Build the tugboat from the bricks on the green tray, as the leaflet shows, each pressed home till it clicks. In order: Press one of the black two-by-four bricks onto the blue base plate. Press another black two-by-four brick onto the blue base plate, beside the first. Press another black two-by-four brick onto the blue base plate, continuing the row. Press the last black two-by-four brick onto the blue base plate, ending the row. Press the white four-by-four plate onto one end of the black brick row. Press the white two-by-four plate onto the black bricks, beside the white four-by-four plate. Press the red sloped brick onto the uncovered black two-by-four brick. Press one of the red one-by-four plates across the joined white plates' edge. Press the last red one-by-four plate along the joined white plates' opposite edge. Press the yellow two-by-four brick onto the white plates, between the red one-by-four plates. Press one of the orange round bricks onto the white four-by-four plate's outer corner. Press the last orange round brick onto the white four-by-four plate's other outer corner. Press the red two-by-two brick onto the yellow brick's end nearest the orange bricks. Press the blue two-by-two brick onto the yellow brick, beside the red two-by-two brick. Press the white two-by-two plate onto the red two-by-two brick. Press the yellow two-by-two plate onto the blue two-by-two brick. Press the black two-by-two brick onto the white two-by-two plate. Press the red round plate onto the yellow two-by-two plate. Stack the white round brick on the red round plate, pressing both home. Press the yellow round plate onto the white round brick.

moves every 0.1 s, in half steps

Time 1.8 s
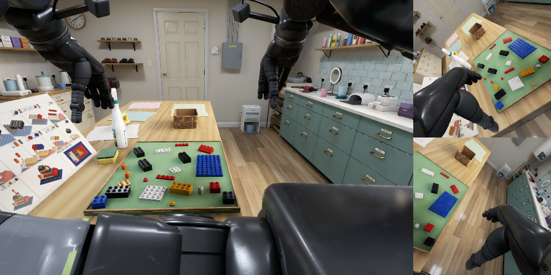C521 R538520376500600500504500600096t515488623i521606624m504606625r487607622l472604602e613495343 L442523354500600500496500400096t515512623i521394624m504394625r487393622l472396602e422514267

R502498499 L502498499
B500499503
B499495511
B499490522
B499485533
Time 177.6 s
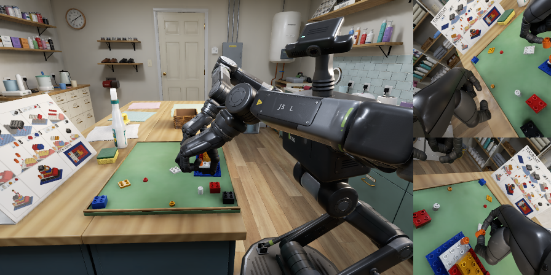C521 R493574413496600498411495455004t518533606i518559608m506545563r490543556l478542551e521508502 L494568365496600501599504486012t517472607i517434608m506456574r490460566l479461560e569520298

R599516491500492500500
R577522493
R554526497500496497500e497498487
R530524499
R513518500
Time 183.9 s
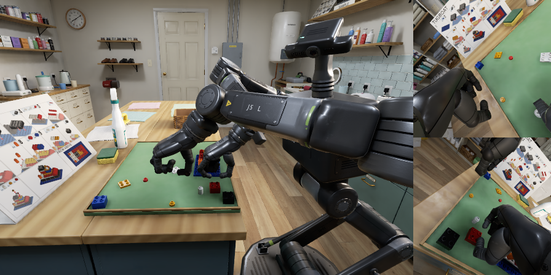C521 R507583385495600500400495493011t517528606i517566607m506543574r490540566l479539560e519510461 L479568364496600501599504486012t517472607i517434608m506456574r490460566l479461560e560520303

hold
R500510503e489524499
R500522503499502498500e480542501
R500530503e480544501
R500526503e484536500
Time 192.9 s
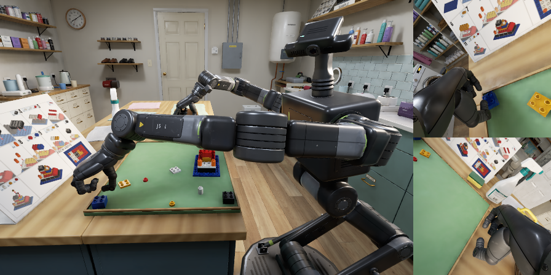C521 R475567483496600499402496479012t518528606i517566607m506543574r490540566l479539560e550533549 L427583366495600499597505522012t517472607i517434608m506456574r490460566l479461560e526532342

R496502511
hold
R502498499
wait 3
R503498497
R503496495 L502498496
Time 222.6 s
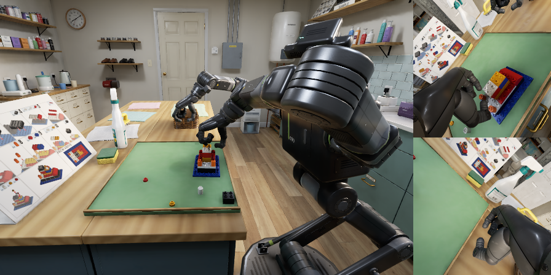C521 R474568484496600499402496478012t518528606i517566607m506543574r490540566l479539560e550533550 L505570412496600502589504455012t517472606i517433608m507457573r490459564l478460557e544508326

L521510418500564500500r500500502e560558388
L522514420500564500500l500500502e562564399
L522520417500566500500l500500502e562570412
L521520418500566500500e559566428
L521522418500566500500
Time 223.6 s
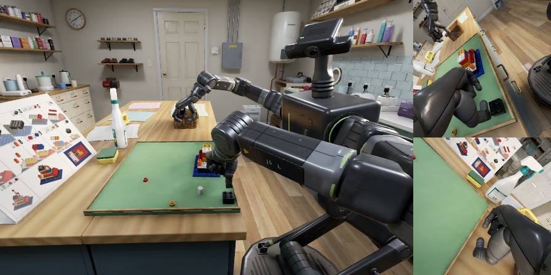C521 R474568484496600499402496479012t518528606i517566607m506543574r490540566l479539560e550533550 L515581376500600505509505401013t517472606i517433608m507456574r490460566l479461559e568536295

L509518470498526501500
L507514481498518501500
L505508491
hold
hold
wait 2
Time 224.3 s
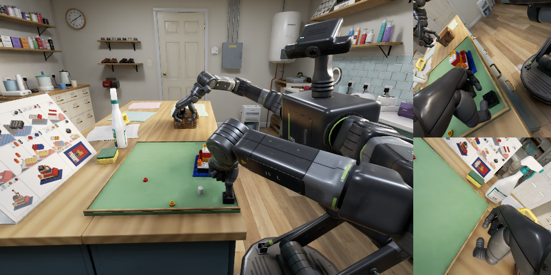C521 R474568484496600499402496478012t518528606i517566607m506543574r490540566l479539560e550533550 L516583373500600504499504400013t517472606i517433608m507456574r490460566l479461559e569539294

hold
L501498502
hold
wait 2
L502512499i500501500
L502524499e500502500
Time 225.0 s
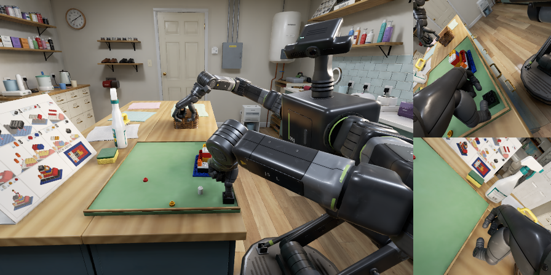C521 R474568484496600499402496478012t518528606i517566607m506543574r490540566l479539560e550533550 L516585373500600504499504400012t517472606i517434608m507456574r490460566l479461559e568539294

L502530499
L502524499
L503520500
L502512499
L502506499
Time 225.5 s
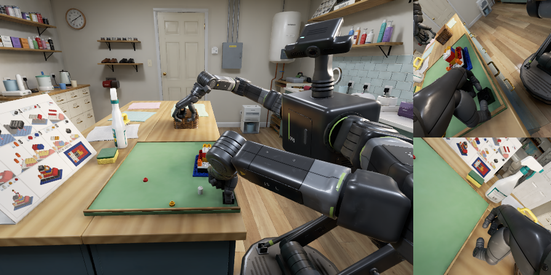C521 R474568484496600499402496479012t518528606i517566607m506543574r490540566l479539560e550533550 L516590373500600505499505400012t517472606i517434608m507456574r490460566l479461559e568540294

hold
hold
Lt500498501i500503500
Lt500496500i500505500
Lt500496501
Lt500500501i500501500
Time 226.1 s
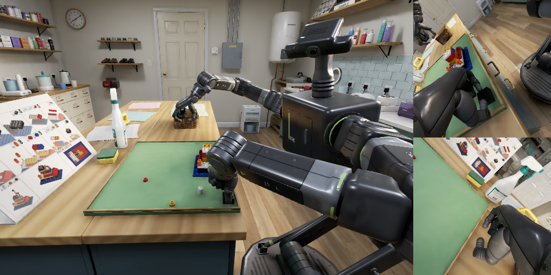C521 R474568484496600499402496478012t518528606i517566607m506543574r490540566l479539560e550533550 L516590373500600505499505400009t517471606i518436608m507456574r490460566l479461559e568540294

Lt501498499i501503498m500500499r500500499l500500499
Lt501495498i501506497m500500497r500500497l500500497
Lt501492497i501508496l501500497
Lt501493498i501508497m500500497r500500497
Lt501493498i501508497m500500497r500500497l501499498
Lm500500497l500500498
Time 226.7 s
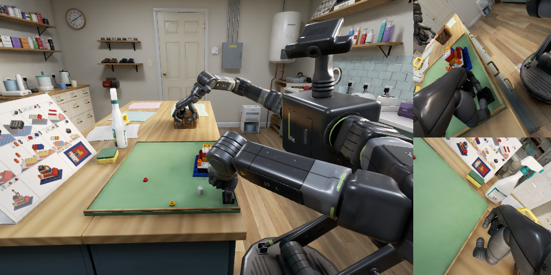C521 R474568484496600499402496478012t518528606i517566607m506543574r490540566l479539560e550533550 L516590373500600504498504400008t517469605i518437607m507456570r490460562l479460556e568540294

Lt501492498m500500497r500500497l500500498
Lm500500497r500500497l500500498
L501496502
L499486506m500500497r499499498l500499498
L497472515
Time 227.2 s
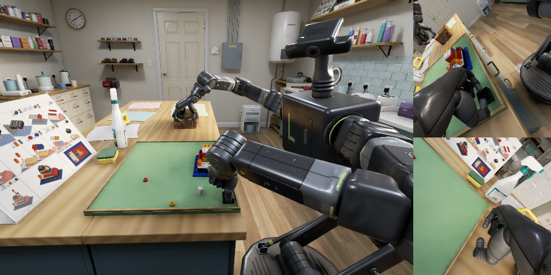C521 R474568484496600499402496478012t518528606i517566607m506543574r490540566l479539560e550533550 L516589373500600504498504400007t517469606i518437607m507456565r490460558l479460553e568540294

L493460526t500494497i501506497m500499498r500499498l500499498
L490452545t500497498i501504499r500499499l500499499
L484446562500502500500r500498499e450466534
L480444579e437460547
L473444590m500500501r500499500l500500501e432458556
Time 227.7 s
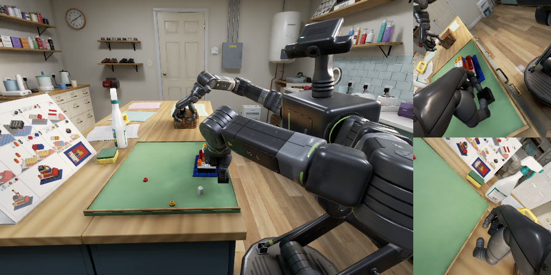C521 R474568484496600499402496479012t518528606i517566607m506543574r490540566l479539560e550533550 L512578385500600504498504400008t517469606i518437608m507455563r490457556l478458551e558533300

L474446597500502500500e428462567
L474450600e431464573
L474456600501502502500e436466576
L474466591t501496498i501505497e443474576
L477476579t501495498i501506497m500500499l501500499e455480565
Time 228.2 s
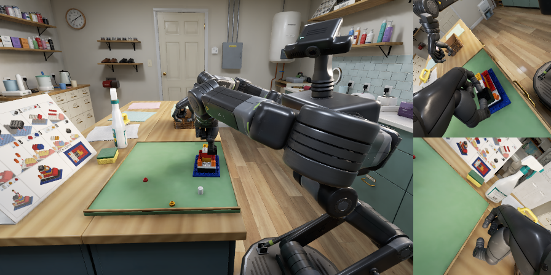C521 R474568484496600499402496479012t518528606i517566607m506543574r490540566l479539560e550533550 L504567409501600504496504400008t518469606i518437608m507455564r490457557l478458552e541525318

L482486567501502502500t500494497i501507497e465488555
L490500547t500495497i501506497l500500499
L493508526t500497498i500504498
L496510511
L500506503l501500501
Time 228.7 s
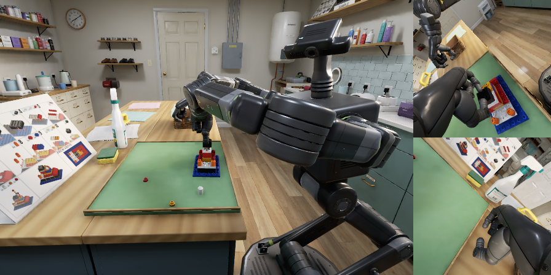C521 R474568484496600499402496479012t518528606i517566607m506543574r490540566l479539560e550533550 L500567420500600504495504400008t518469606i518437608m507455563r490457556l478458551e535524327

Lm500500501
hold
hold
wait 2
L502498496
hold
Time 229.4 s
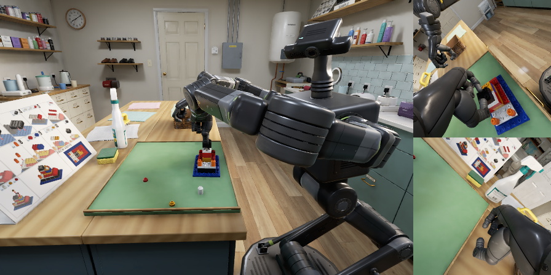C521 R474568484496600499402496479012t518528606i517566607m506543574r490540566l479539560e550533550 L500567420500600504495504400008t518469606i518437608m507455564r490457557l479458552e535524327

hold
L503498497
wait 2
L502502499
L502508499
L504512499
L506510501
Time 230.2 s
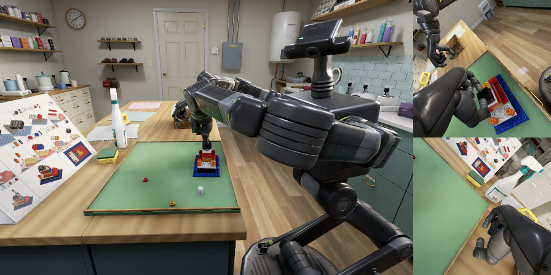C521 R474568484496600499402496479012t518528606i517566607m506543574r490540566l479539560e550533550 L501569420500600504495504400008t518469606i518437608m507455564r490457557l479458552e535525327

L505504496
L503502495
L502500499
L500500503i501505498
L497500500t500496498i501506498m500500499
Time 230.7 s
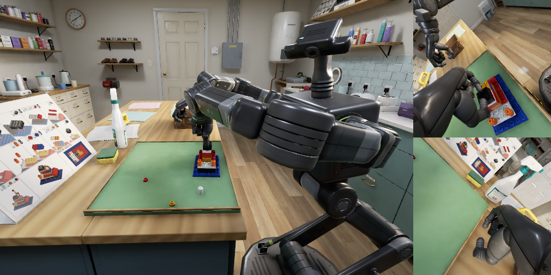C521 R474568484496600499402496479012t518528606i517566607m506543574r490540566l479539560e550533550 L501570420500600504495504400008t518469606i518437608m507455564r490457557l479458552e535525327

L498502494t500495498i501507497
L497502497t500494498i501508497l500500499
L500500503i501507497m500500499
L501500502t500494497r500500499
L503502497t500492496i501508496
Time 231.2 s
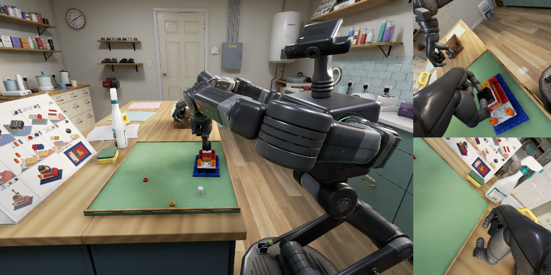C521 R474568484496600499402496478012t518528606i517566607m506543574r490540566l479539560e550533550 L500570420500600504495504400008t517469606i518438608m507455563r490457556l478458551e535526327

L505506496
L503512497i502509496
L503516497
L503520497
L503520497e498504501
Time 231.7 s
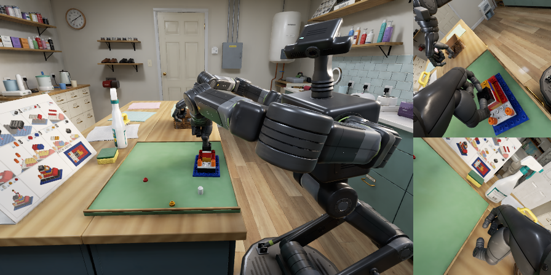C521 R474568484496600499402496479012t518528606i517566607m506543574r490540566l479539560e550533550 L500571420500600505495505400008t517469606i518437608m507455563r490457556l478458551e535526327

L503524497e498504501
L503524497499500498500
hold
hold
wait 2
L503516497t500496499i500505499
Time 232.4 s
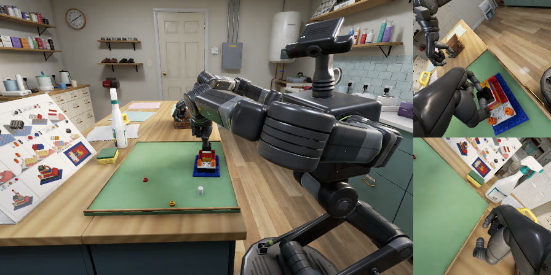C521 R474568484496600499402496478012t518528606i517566607m506543574r490540566l479539560e550533550 L500571420500600505496505400008t517469605i518437607m507455563r490457556l478458551e535526327

L503508497t501500500i500501500
L503504497t500501500i500499500
L503500497t500502500i500498500
L504496499t500503501
L503494497t500502501
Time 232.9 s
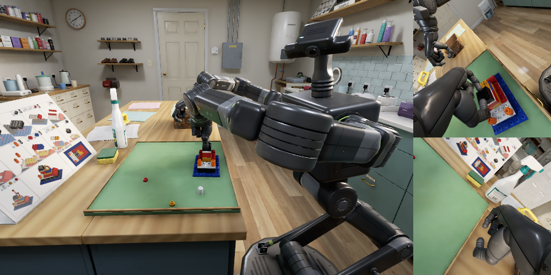C521 R474568484496600499402496479012t518528606i517566607m506543574r490540566l479539560e550533550 L500571420500600504496504400011t517471605i518435607m507455563r490457556l478458551e535526327

L497486497
L489480493500498500500t500501500m500501504r500502502l500501501
L470482486500494500500t500501501i500499501m500502507r500502506l500502505
L451490478498490501500m500502507r500500505l500501504
L430500469498486501500m499500506r500501503l501502504e492502512
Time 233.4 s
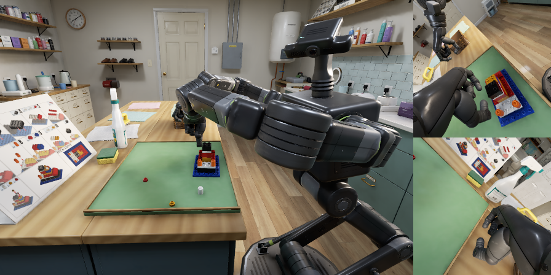C521 R474568484496600499402496479012t518528606i517566607m506543574r490540566l479539560e550533550 L493568417500600504500504400011t517472606i518434608m507457570r490459561l478460555e535526327

L415510464497484500500m499499505r500500502l501501504e492508512
L402520457497480500500m500499503l501501504e484514521
L395528455497480500500r500500502e480524527
L395534455498480501500m500500501r500500502e479526531
L398540455498480501500r500500502e477528538
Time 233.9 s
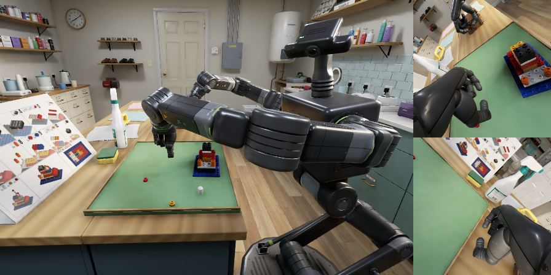C521 R474568484496600499402496479012t518528606i517566607m506543574r490540566l479539560e550533550 L468575406500600502517502401012t517472606i518434608m506456574r490459564l479461559e531529333

L406544458497480500500r500500502
L418542464497484500500
L435542471498486501500
L451536478497490503500
L470530486
